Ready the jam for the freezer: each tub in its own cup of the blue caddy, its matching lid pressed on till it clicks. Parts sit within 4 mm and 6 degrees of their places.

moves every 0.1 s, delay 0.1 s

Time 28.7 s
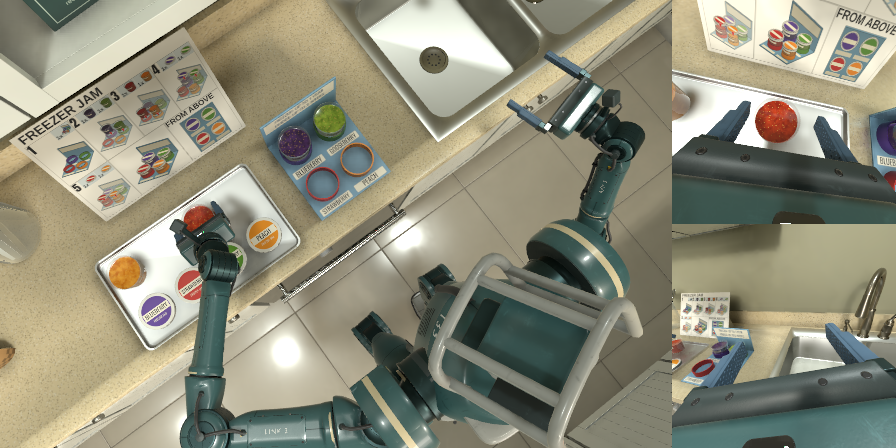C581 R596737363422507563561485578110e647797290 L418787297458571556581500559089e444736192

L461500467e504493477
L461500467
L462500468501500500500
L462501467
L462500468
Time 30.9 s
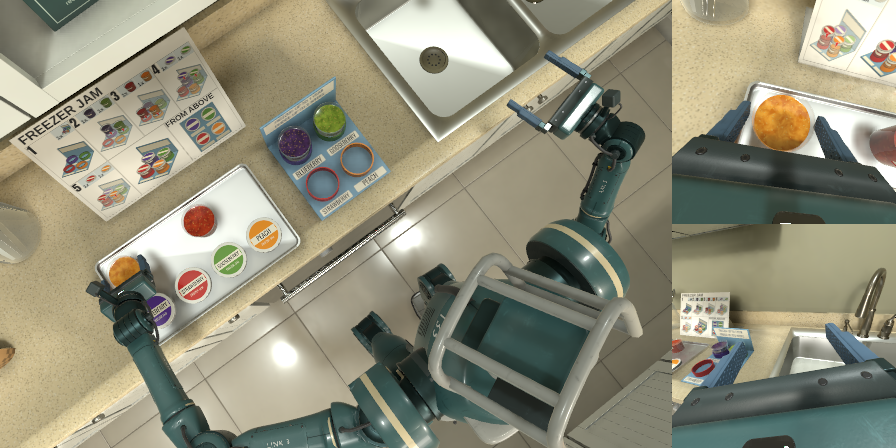C581 R596737363422507563561485578110e647797290 L375800269457571556580501559089e446739183

L499503501
hold
L500500500500500500481
L500500500
hold
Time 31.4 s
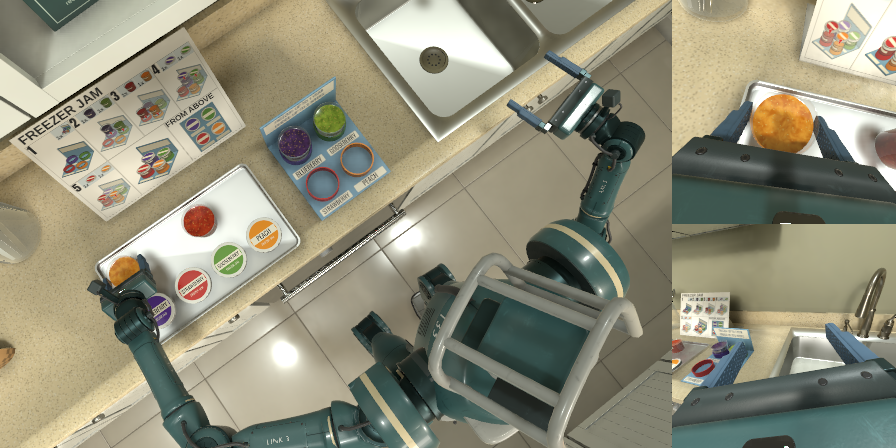C581 R596737363422507563561485578110e647797290 L375802269457571556580501559080e446740185

hold
hold
hold
L500486500e500491497
L501473500
L506469502
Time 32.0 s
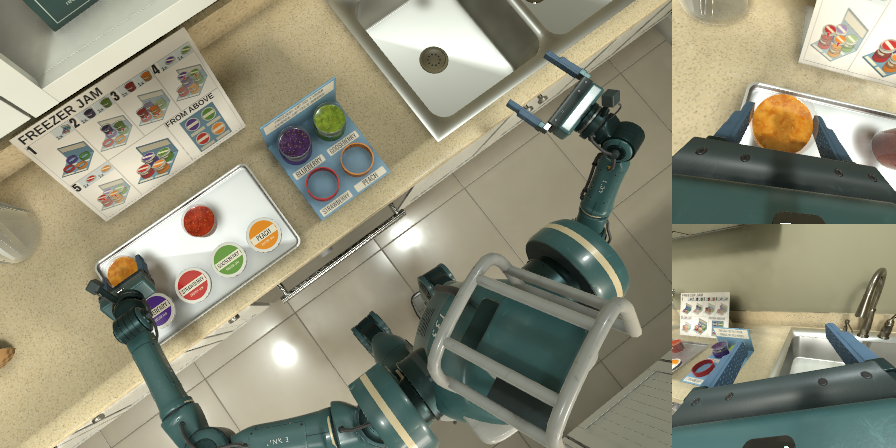C581 R596737363422507563561485578110e647797290 L375798269457571556580501560080e446738185

L515475505
L528481511500500500500
L540485515
L547487518
L549488518
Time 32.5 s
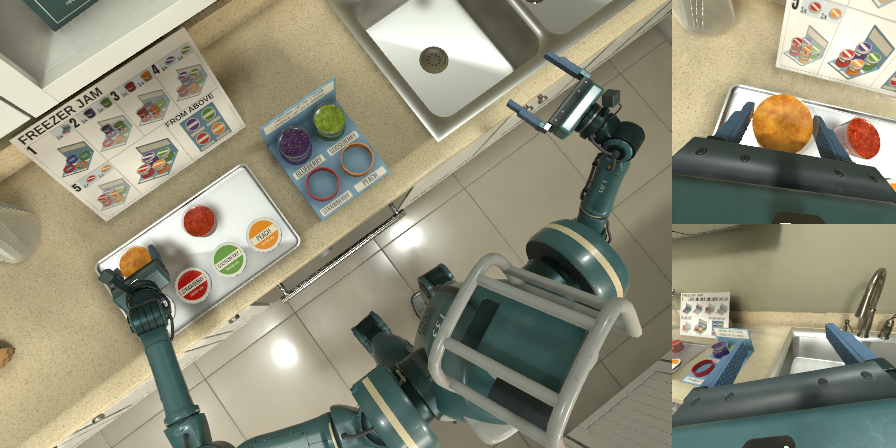C581 R596737363422507563561485578110e647797290 L389787275457571556580501560079e447734179

L550491519
L550492519
L551495519
L551497519e496498514
L551499519
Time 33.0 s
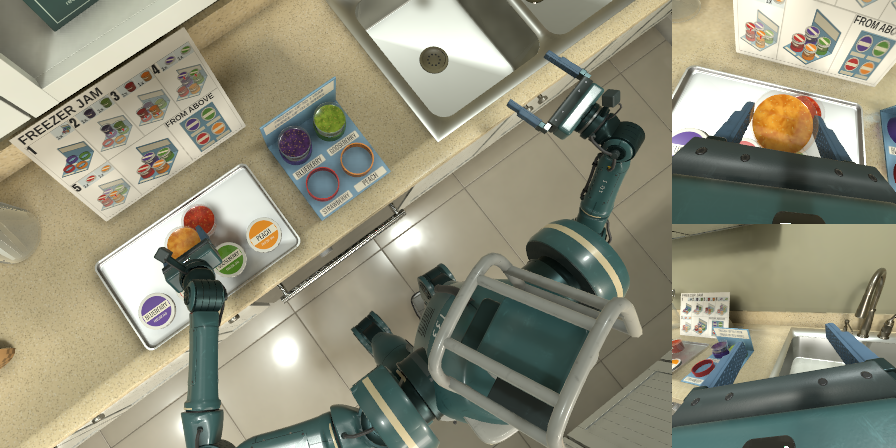C581 R596737363422507563561485577110e647797290 L417782286457571556580501560079e447734180

L551500519
L551503519
L551503519
L551505519
L551505519e499506541
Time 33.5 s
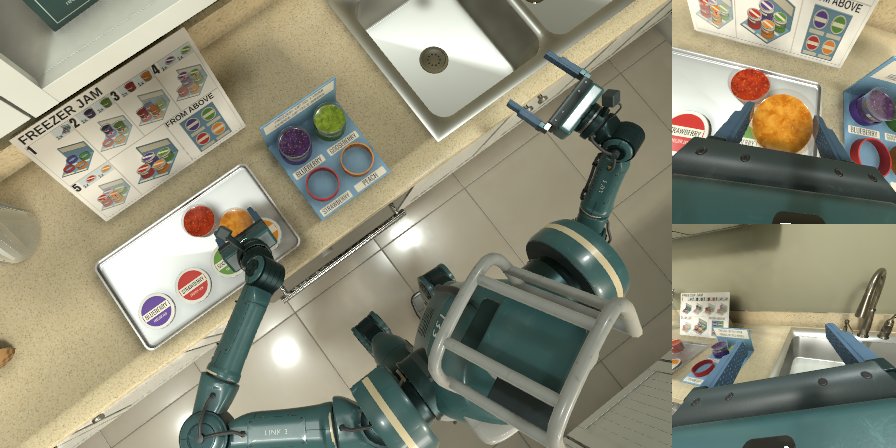C581 R596737363422507563561485577110e647797290 L445783297458571557580501560079e444736193

L551505518e502505545
L550505518
L550506518
L551505519
L551505519e517509551
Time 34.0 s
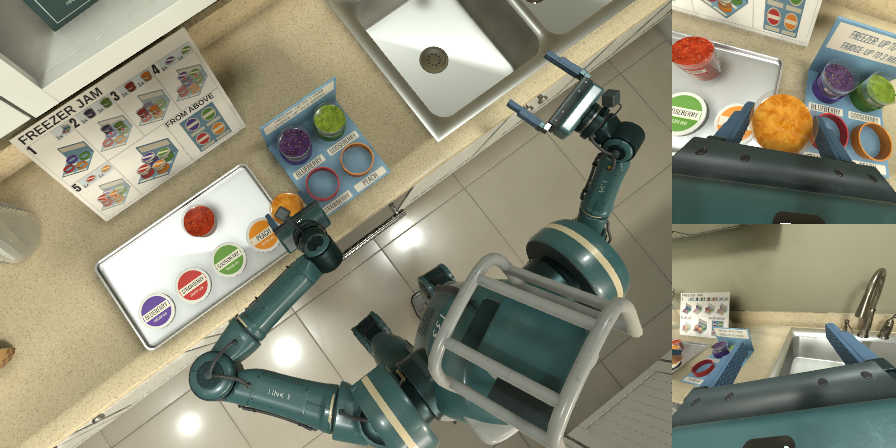C581 R596737363422507563561485577110e647797290 L473787307458571557580500559079e446740217

L551505519e521509550
L550505518e526508549
L551505518
L550505518e533502545
L547505517e532488542
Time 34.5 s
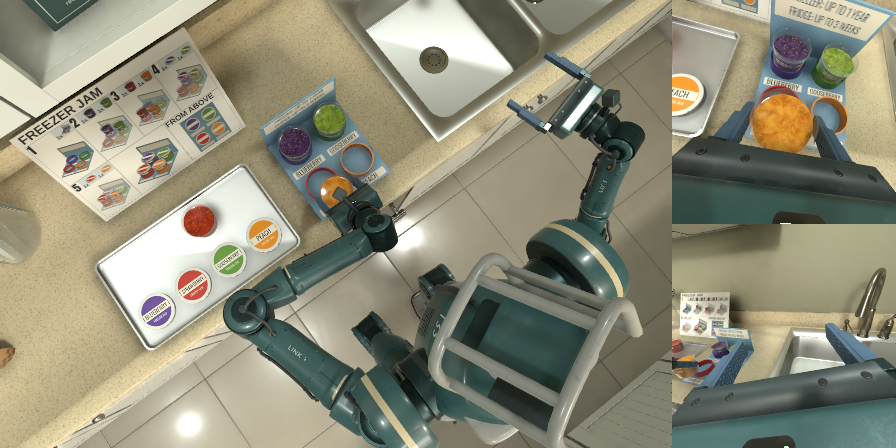C581 R596737363423507563561485577110e647797290 L502790318458571557580500560079e459746245

L535503513e527484532
L523502508e518490519
L511501503
L504500501
hold
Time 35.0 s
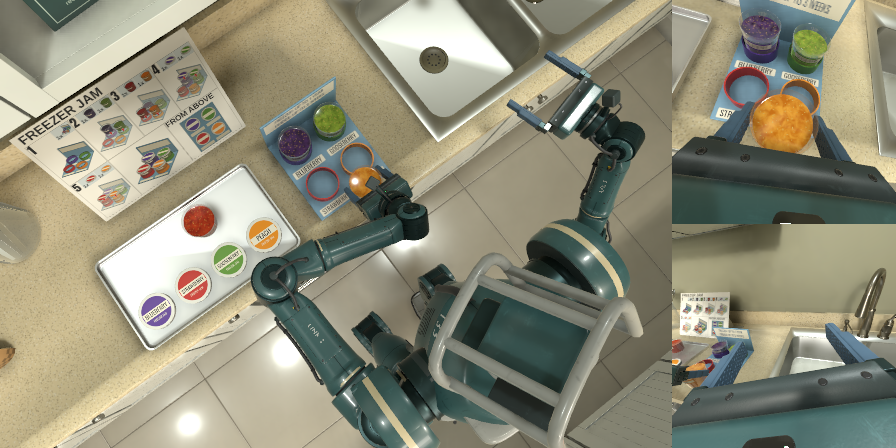C581 R596737363422507563561485577110e647797290 L516791323458571557580500559079e471741260

hold
hold
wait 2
L497499512
L494500525
L493500532
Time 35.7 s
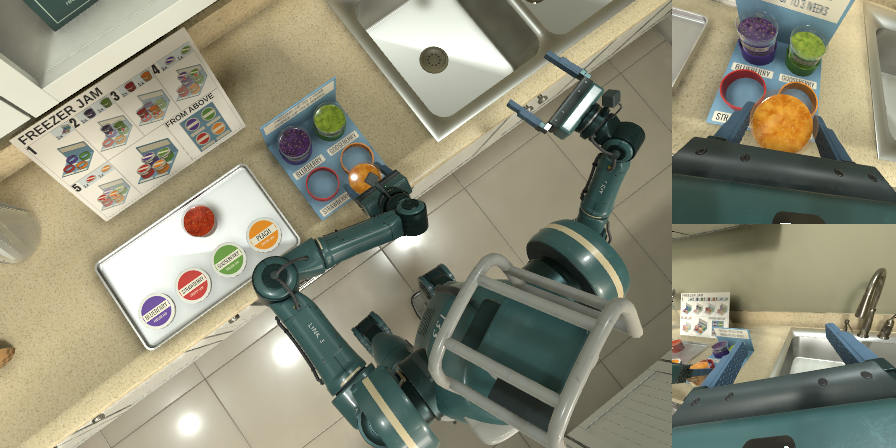C581 R596737363422507563561485578110e647797290 L515791327458571557580500559079e472741261

L493500534500500500500
L494502529
L495506522
L498514512
L499520503
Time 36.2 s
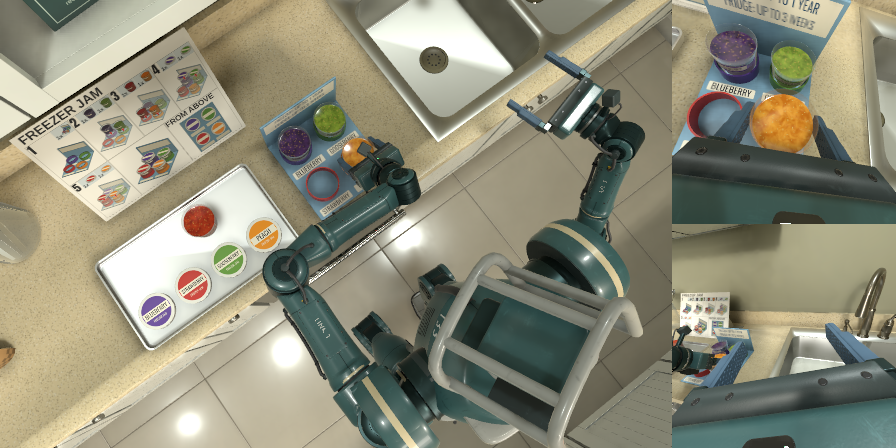C581 R596737363422507563561485577110e647797290 L511794342458571557580500560079e476742264

L500518500
L500512500
L501506499
L501501499
hold
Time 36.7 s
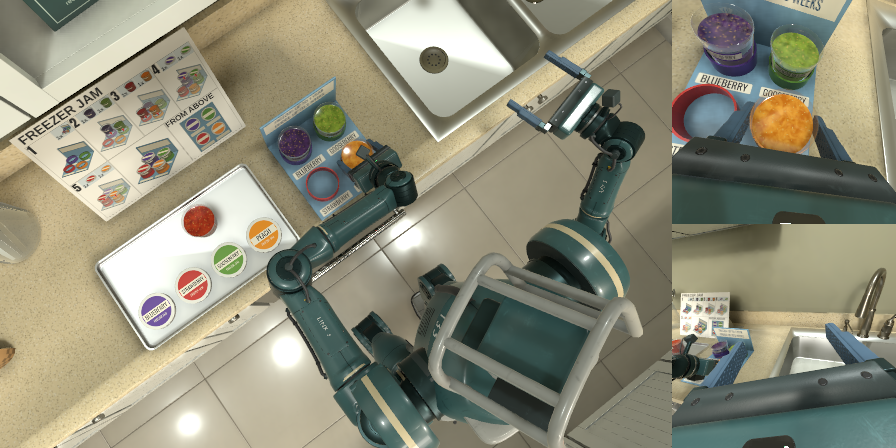C581 R596737363422507563561485578110e647797290 L511801342458570557580500559079e478746264

hold
L500501500499500499510
hold
L500501500500500500500
hold
hold
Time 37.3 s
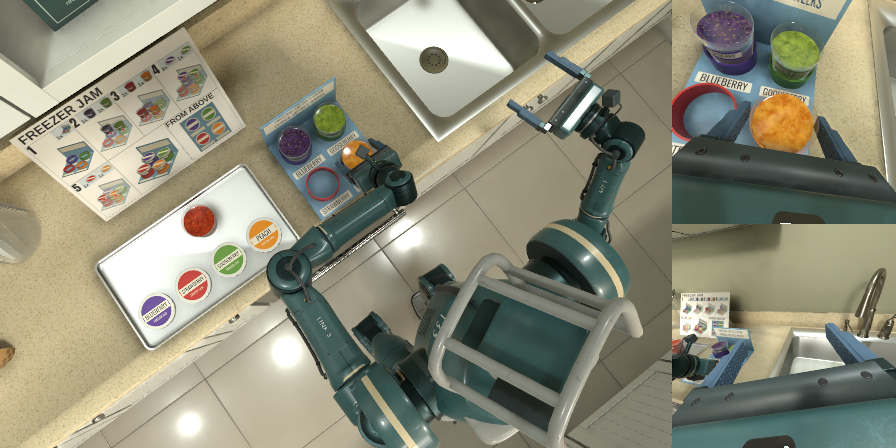C581 R596737363422507563561485578110e647797290 L511801342458571557580500559089e478746264

hold
L502488498
L503475495
L501469493e493481499
L497470491
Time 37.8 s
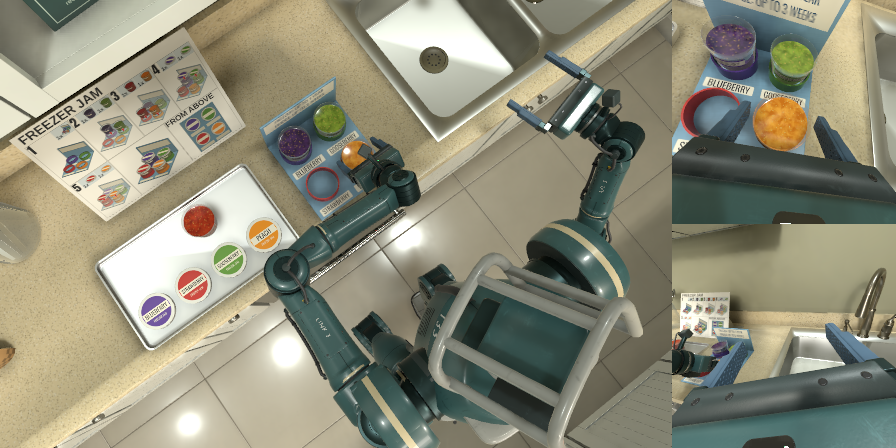C581 R596737363422507563561485578110e647797290 L512794341458571557581500559089e477744264

L486479488
L474490485
L463496482
L457499480499500499500
L455500479
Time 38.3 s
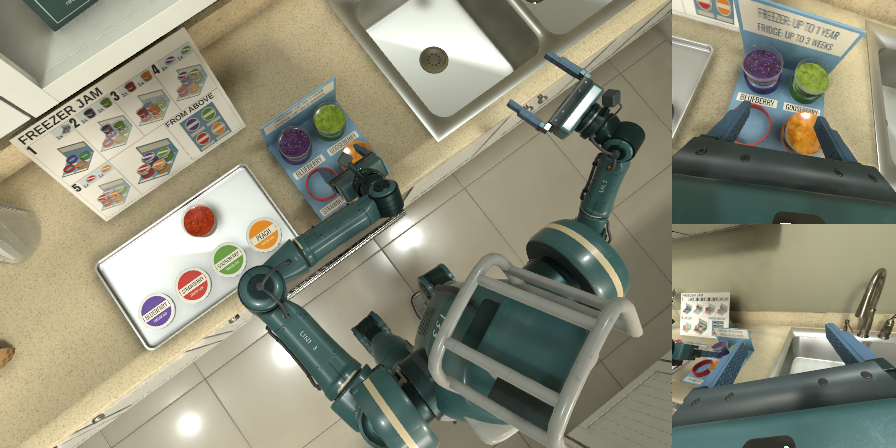C581 R596737363422507563561485578110e647797290 L499786333458571557581500559089e466737256

L455500479e472493463
L454500479
L454500478499500500500
L455501478
L455500479
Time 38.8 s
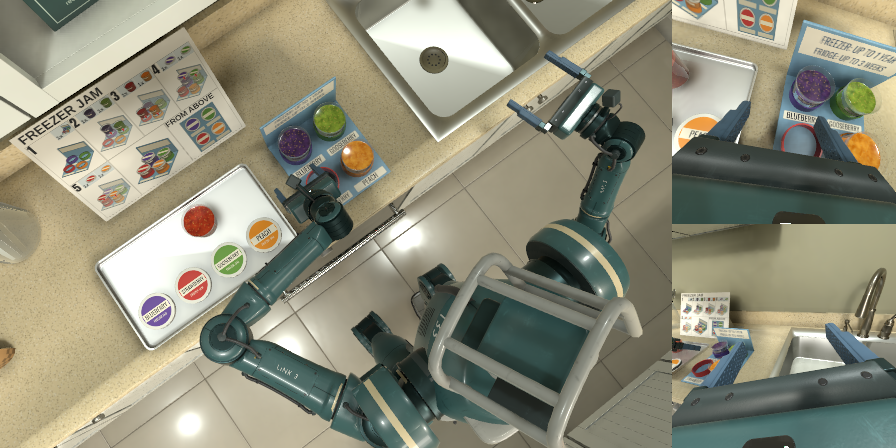C581 R596737363422507563561485578110e647797290 L474786320459572556581500559089e451735234

L455500479499499499500e487495459
L455500478e490494460
L454500478e492495459
L454501478499500500500e495497462
L454500479e497496464
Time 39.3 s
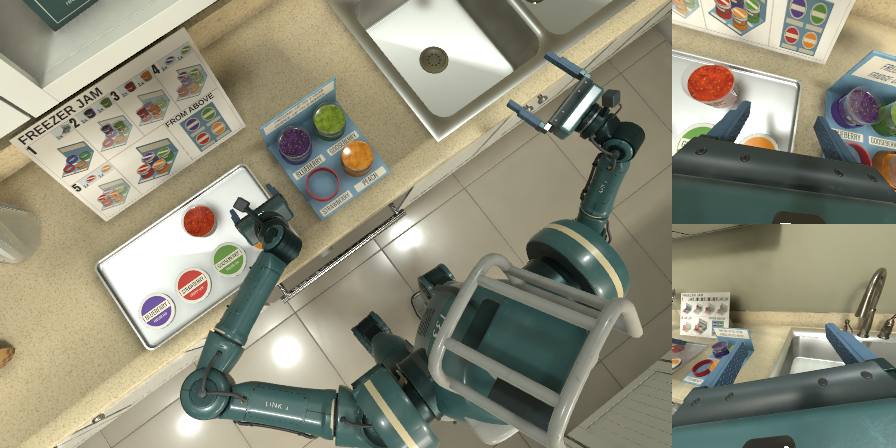C581 R596737363422507563561485578110e647797290 L448786308459573555580500560089e444733211

L455500479e499495468
L456500479499500500500e500496471
L459500480
L469500485
L481500491
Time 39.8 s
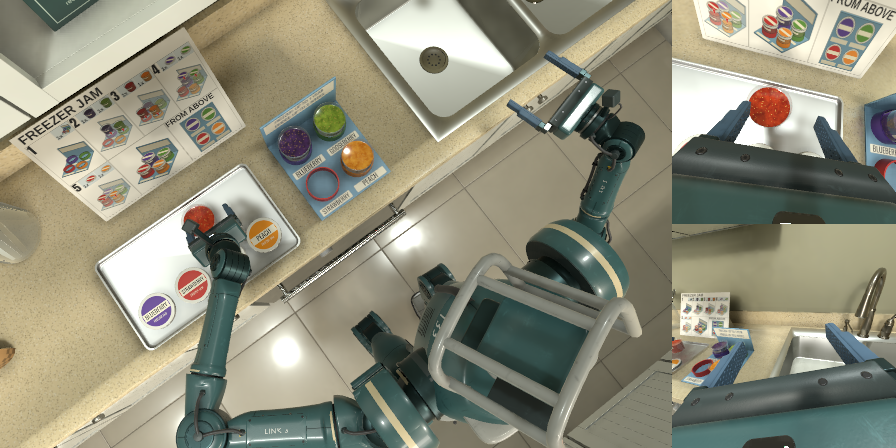C581 R596737363422507563561485578110e648797290 L425787296459574554580501560089e444731194

L491500496
L497500498
hold
L500500500500500499500
hold
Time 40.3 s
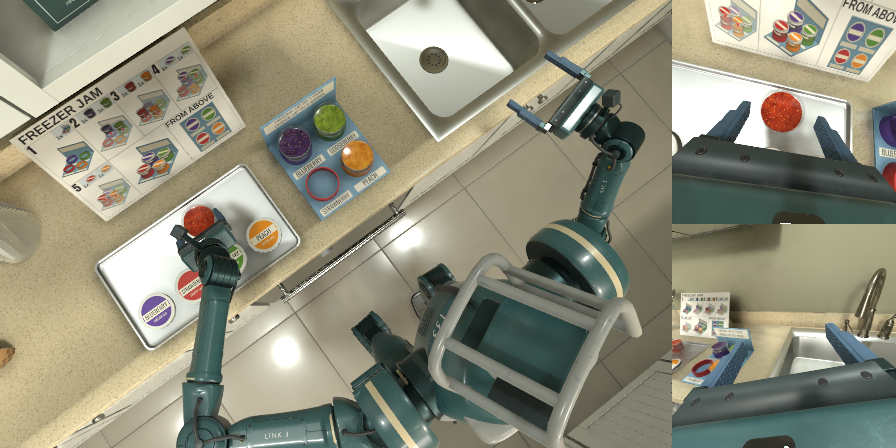C581 R596737363422507563561485578110e648797290 L421787295459574554580501560089e444731191

hold
hold
L496510506500500501500
L493520511
L492525512
L493525510
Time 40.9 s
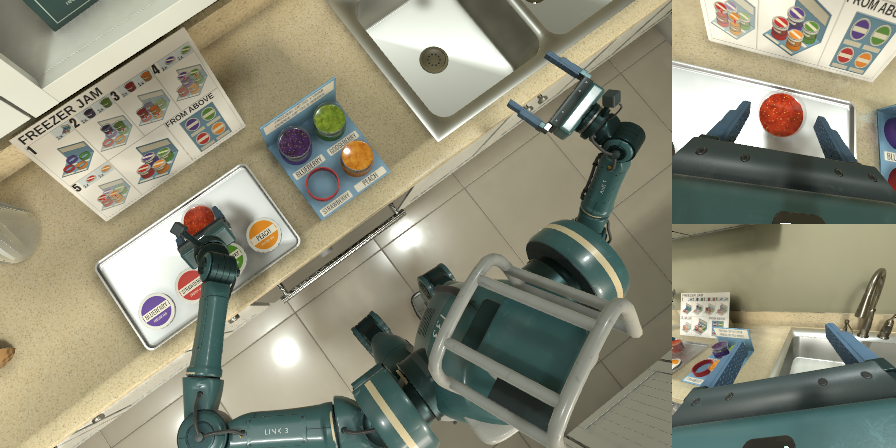C581 R596737363422507563561485578110e648797290 L420791297459574554580501559089e444733194

L495523507
L496518505
L498510503
hold
hold
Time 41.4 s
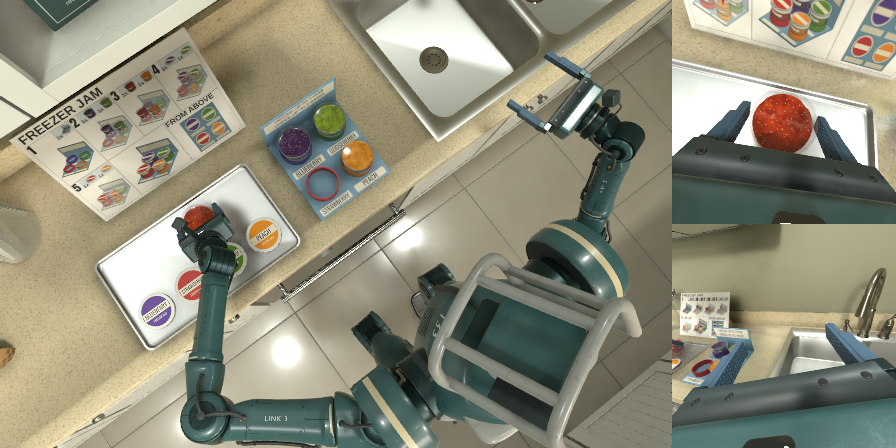C581 R596737363422507563561485578110e648797290 L417802301460574554580501559089e444737200

L500500500500500500481
L500500500
hold
hold
hold
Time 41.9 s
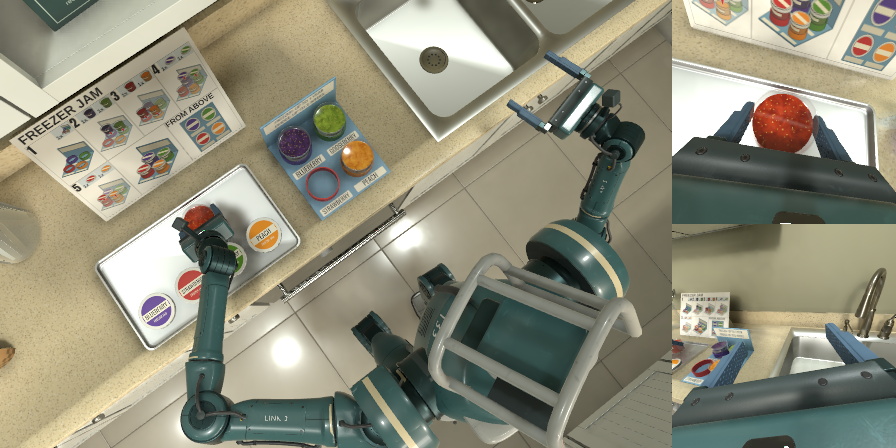C581 R596737363422507563561485578110e648797290 L417802301459574554580501559080e444737200

hold
L500488500
L501476500e499487498
L504472501
L510477501
L521486502
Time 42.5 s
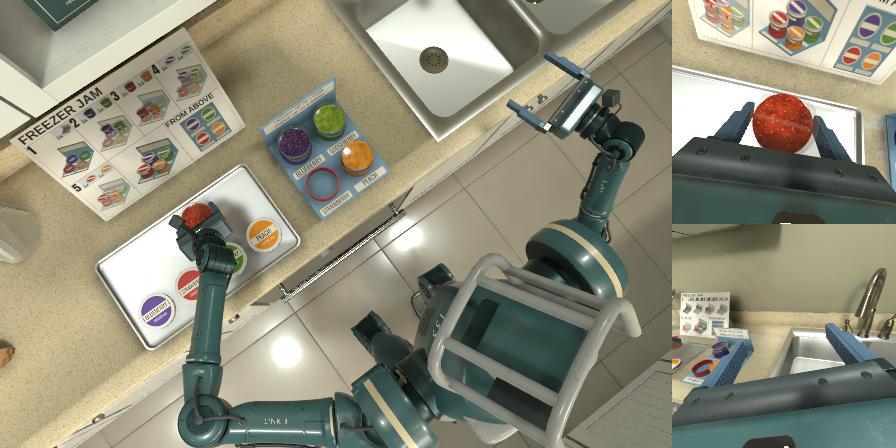C581 R596737363422507563561485578110e648797290 L418794301459574554580501559080e444734199

L533494503
L542499505
L547500506
L549500505
L550500505e501501520
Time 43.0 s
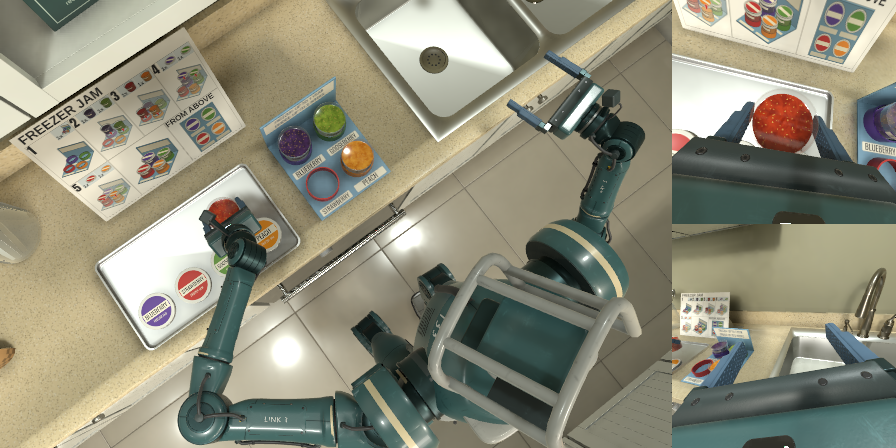C581 R596737363422507563561485578110e648797290 L436790303459574554580501560080e444734202

L550501505e502500525
L549501505
L549501505
L550500505
L549500505
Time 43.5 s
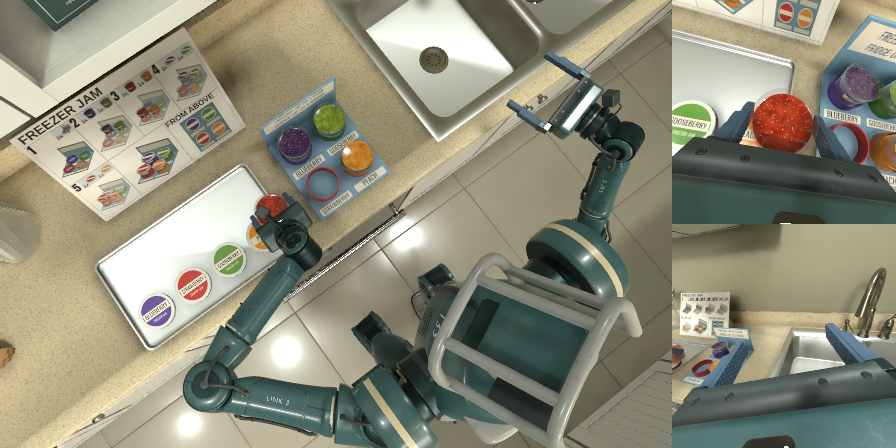C581 R596737363422507563561485578110e647797290 L464791306460574554580501560079e445736215

L549500505e512505538
L548500505e515505539
L544500505e517506537
L533500503e513503527
L520500502
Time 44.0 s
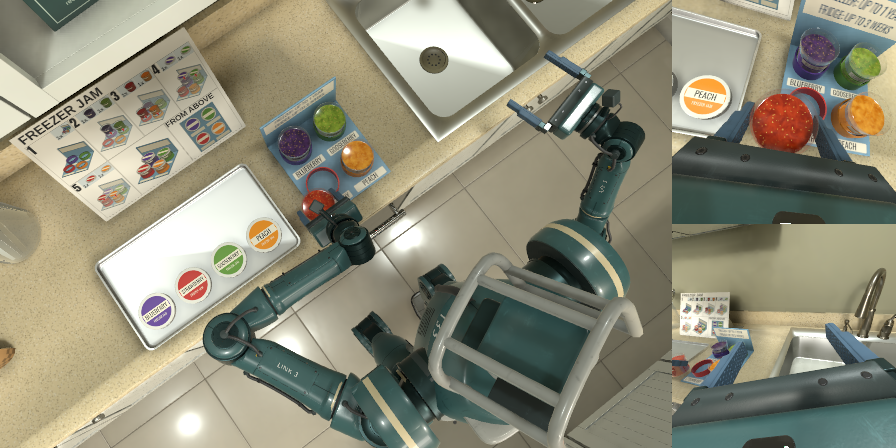C581 R596737363422507563561485577110e647797290 L491791309460574554580500560079e452739236

L510500501
hold
hold
L500499500
hold
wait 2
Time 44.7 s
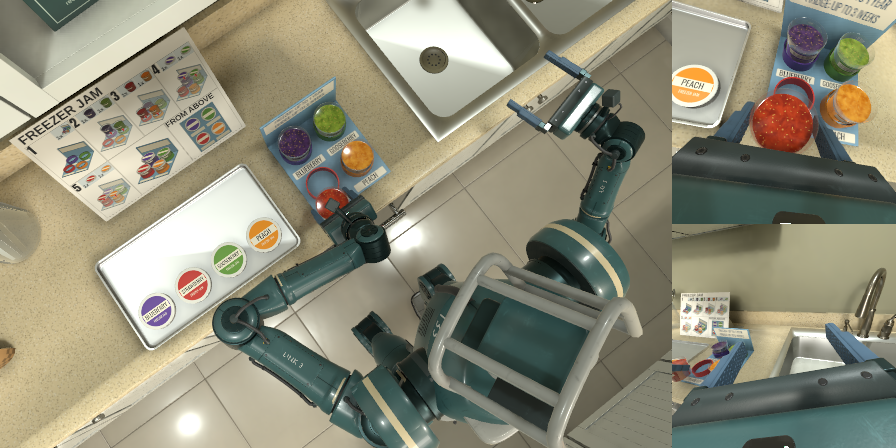C581 R596737363422507563561485578110e647797290 L496791310460574554580500559079e455740241

L496500511
L492500523
L490500530500500499500
L489501531
L491505525
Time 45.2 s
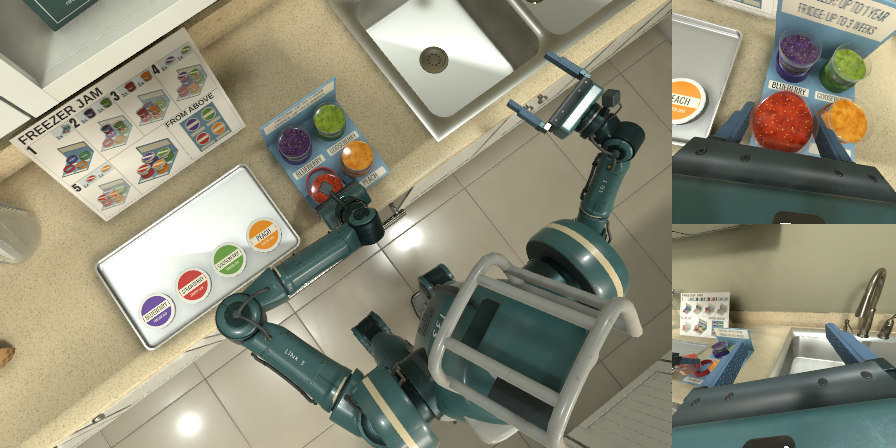C581 R596737363422507563561485577110e647797290 L492791320460574554580500560079e456740243

L494509517
L497515508
L500519502
L501517500e502506501
L500511500
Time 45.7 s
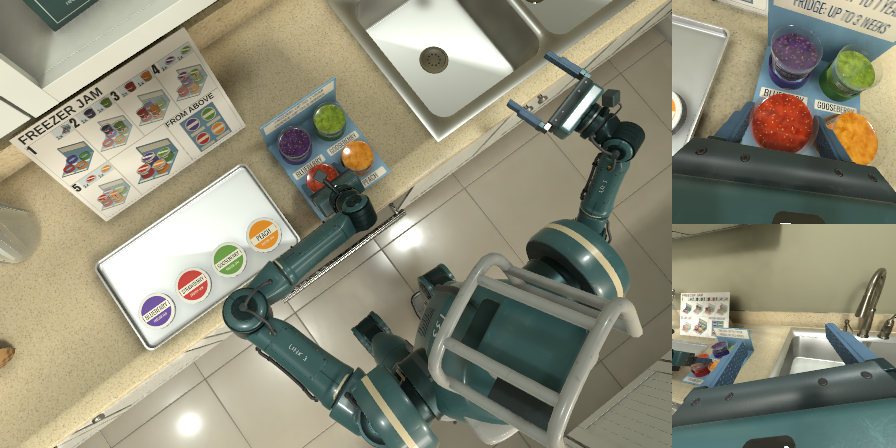C581 R596737363422507563561485578110e647797290 L490799326460574554580500560079e459744246

L500505499
hold
hold
L500501500500500500510
hold
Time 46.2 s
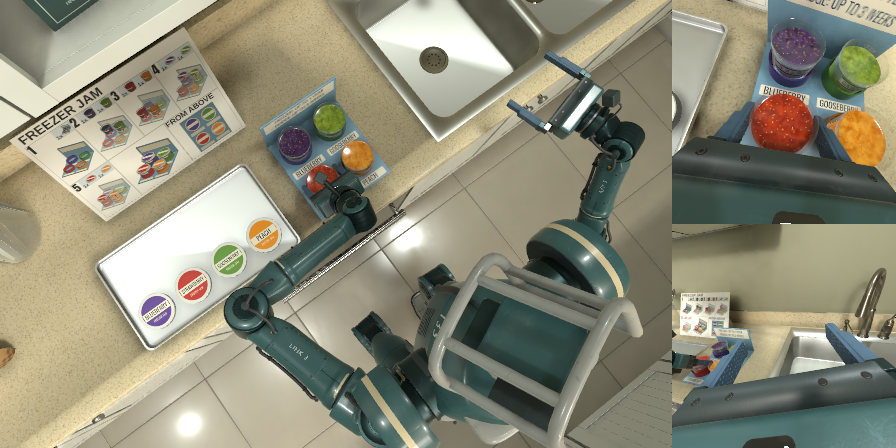C581 R596737363422507563561485578110e647797290 L490801326460574554580500559081e459744246

hold
hold
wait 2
L502487497
L503473494
L501468491
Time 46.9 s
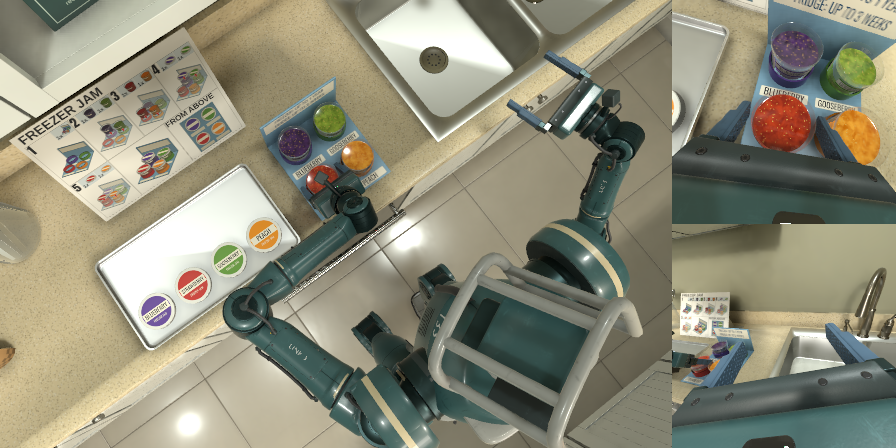C581 R596737363422507563561485578110e647797290 L491797326460574554580500559089e459744246

L497472488499500500505
L486483482
L475495475500500500500e481493468
L467502469e478495457
L462505465e480497451
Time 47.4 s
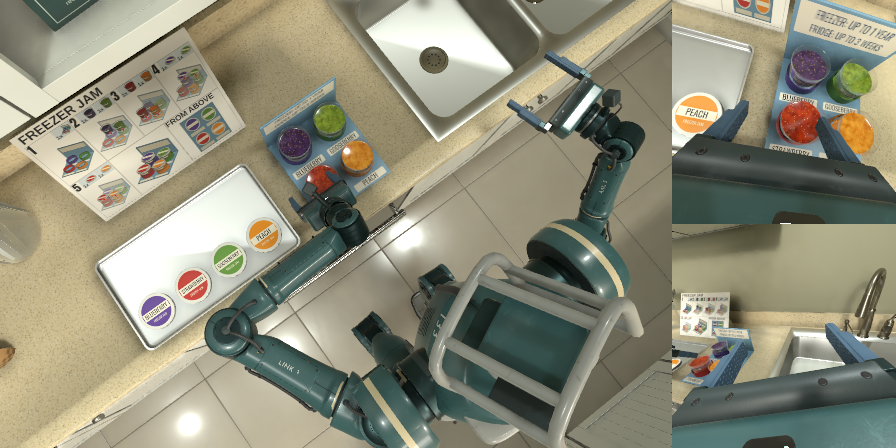C581 R596737363422507563561485578110e647797289 L483788315460574554580500559094e452737237

L461507464e482499445
L461507464500500500500e487497444
L461507464
L461506464
L461506464
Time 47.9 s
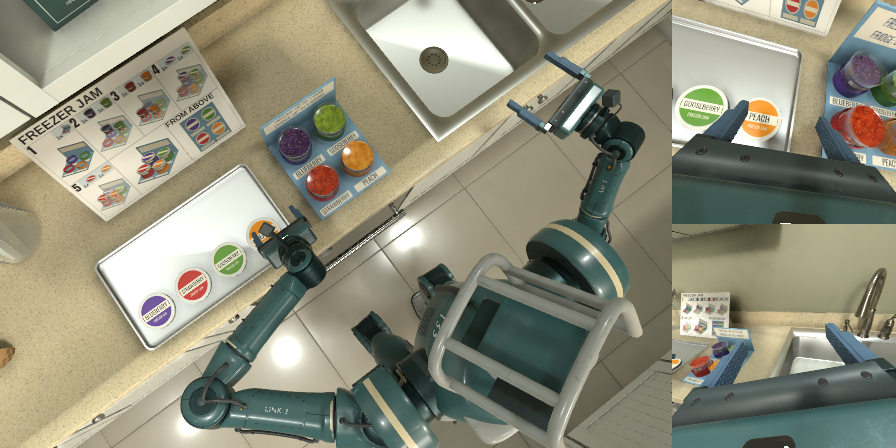C581 R596737363422507563561485578110e647797290 L462791295460574554581500559094e444736206

L461506464501500501500
L462506465
L464506467
L472505475
L482503483
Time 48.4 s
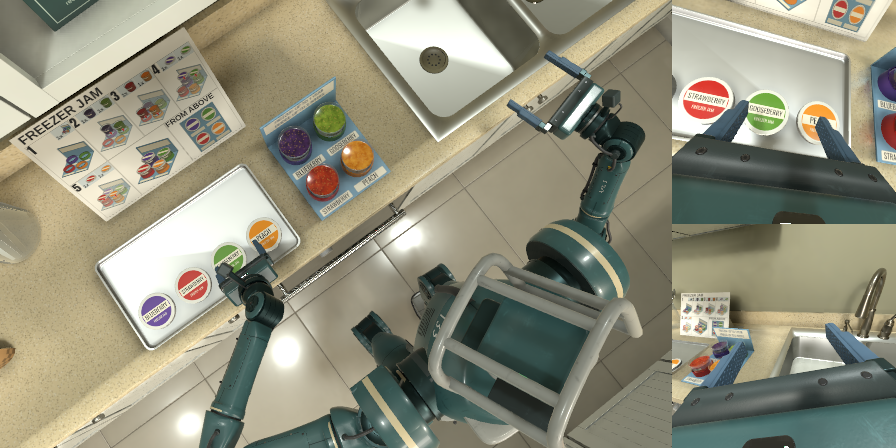C581 R596737363422507563561485578110e647797290 L441794276460573555581500559094e448735177

L491501492
L497500498
L499500500
hold
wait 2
L497512505e496499509
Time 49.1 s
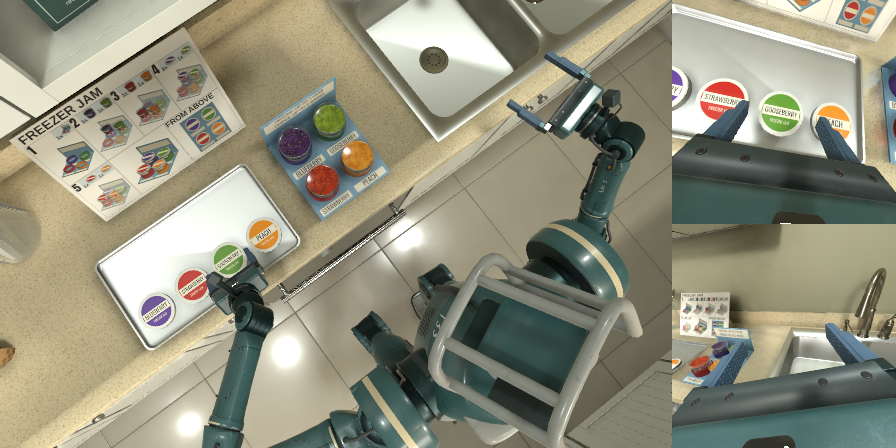C581 R596737363422507563561485578110e647797290 L438795273460573555581500559094e450734171

L494523509
L493524509
L494522507
L495517506
L497513505
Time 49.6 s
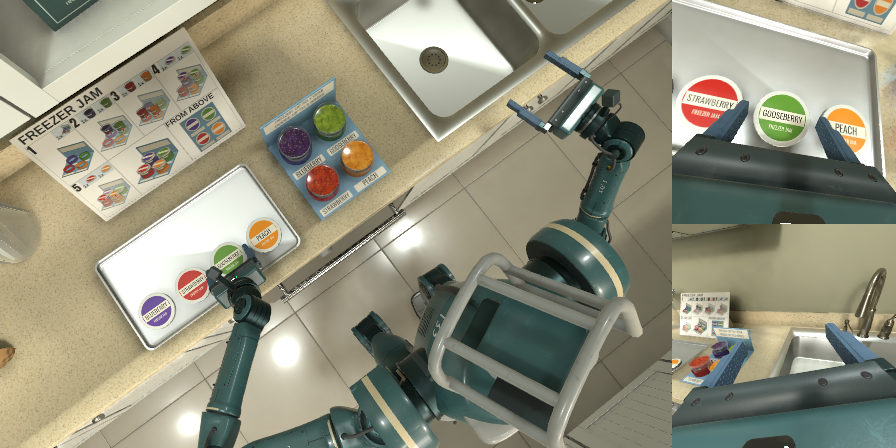C581 R596737363422507563561485578110e647797290 L435805276460573555581500559094e448736177

L499508503
hold
hold
L500500500500500501483
hold
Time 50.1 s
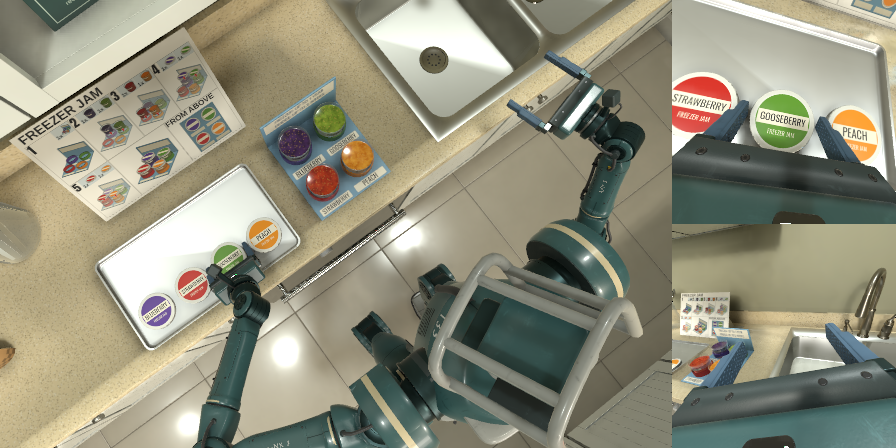C581 R596737363422507563561485578110e647797290 L434809278460573555581500559094e447737180

hold
hold
hold
hold
hold
hold
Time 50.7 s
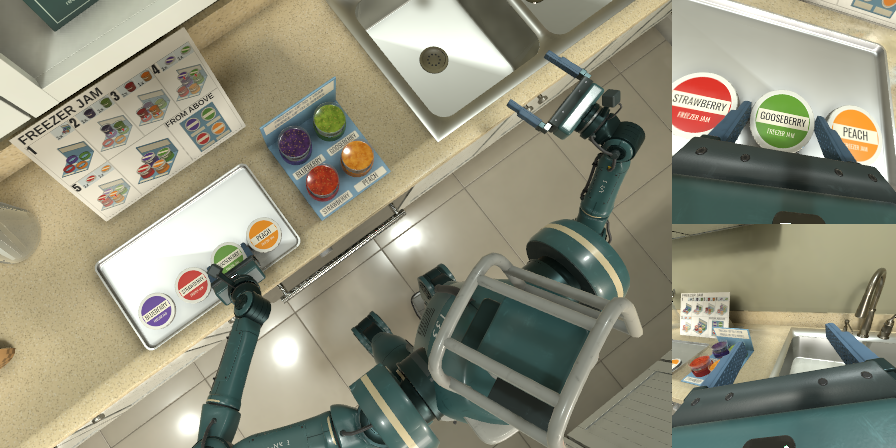C581 R596737363422507563561485578110e647797290 L434809278459573555581501559087e447737180

hold
hold
L501488500
L502477502
L507475508
L514479517
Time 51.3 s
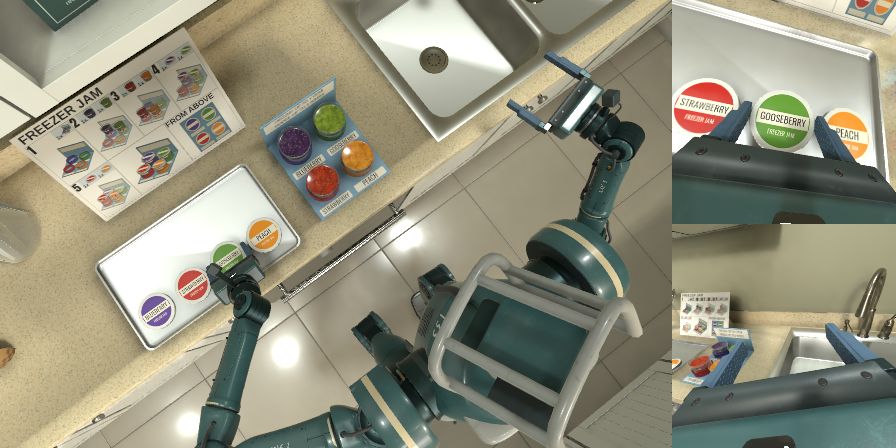C581 R596737363422507563561485578110e647797290 L434804278459573555581501559087e447736179

L521484527
L528490533e492500539
L531492536e494500547
L532492537e497502549
L532493537500500499500e500503548
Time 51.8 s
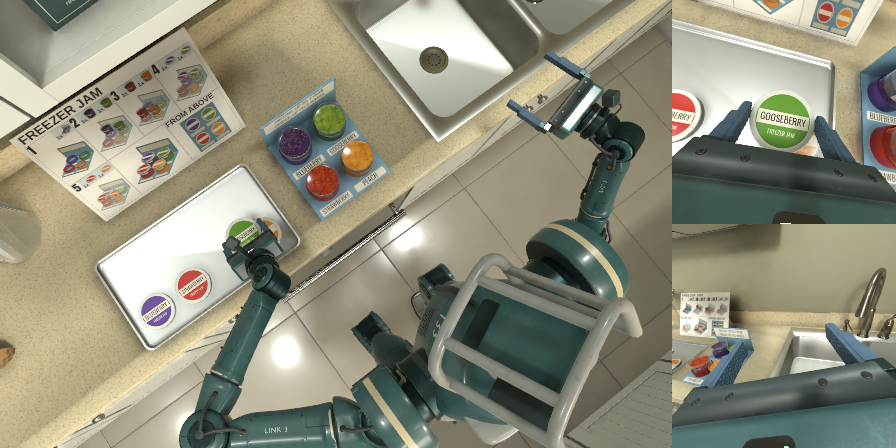C581 R596737363422507563561485577110e647797290 L447796293459573555581501559087e444736195

L531493537e504503549
L532493538e507502549
L532493538e511500550
L532494537e514500548
L532495537e518502547
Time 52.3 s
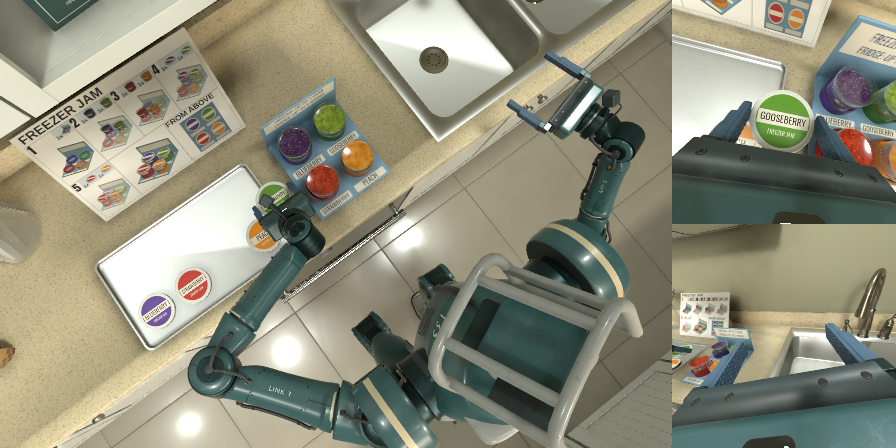C581 R596737363423507563561485577110e647797290 L464792314459573554580500559087e447737222

L533497537e520502544
L533498537
L532498537
L532499537
L531499536
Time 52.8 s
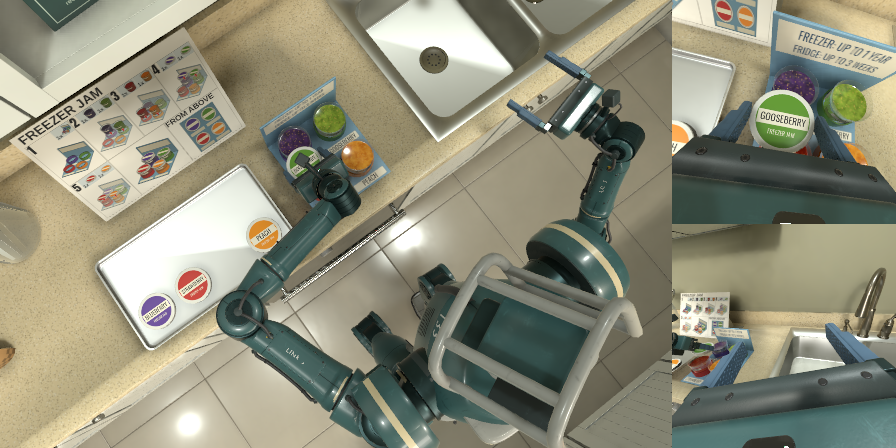C581 R596737363423507563561485577110e647797290 L482790335459573554580500560087e459738247

L529498534501500500500
L522499525
L513500516
L506499508
hold
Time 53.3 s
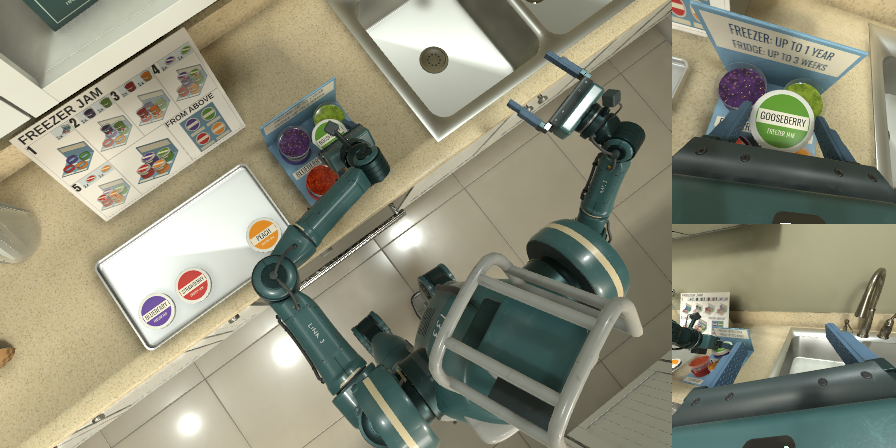C581 R596737363422507563561485577110e647797290 L495790351459573555580500560087e473740262

L500500500
hold
hold
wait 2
L499500510
L498501520
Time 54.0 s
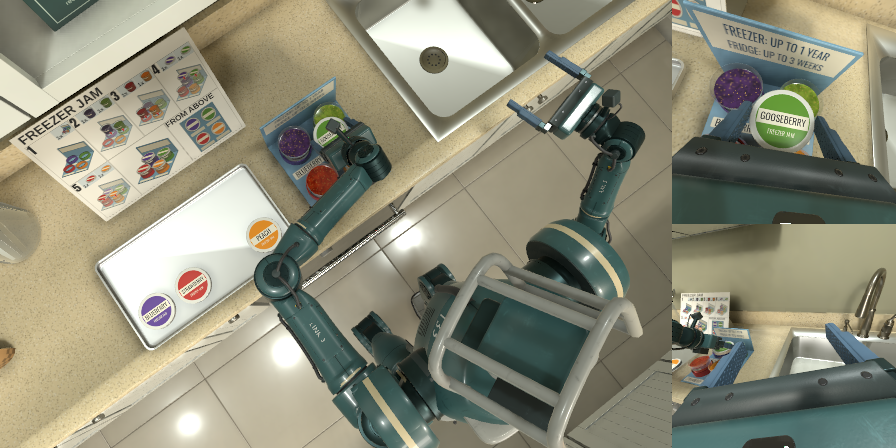C581 R596737363422507563561485578110e647797290 L496790352459573555580500560087e473740262

L498501525
L498502525500500500500
L498505518
L499508510
L500509505
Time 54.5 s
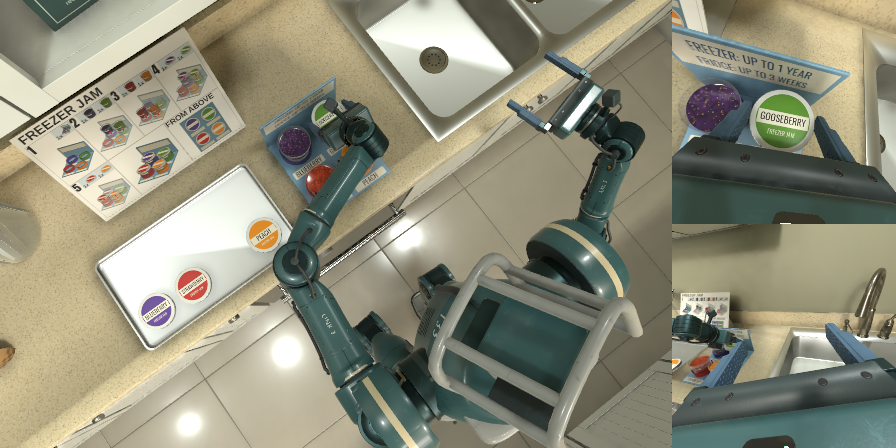C581 R596737363422507563561485577110e647797290 L494792363459573554580500560087e481741268

L500508502
L500507500
L500506499
hold
L500502500
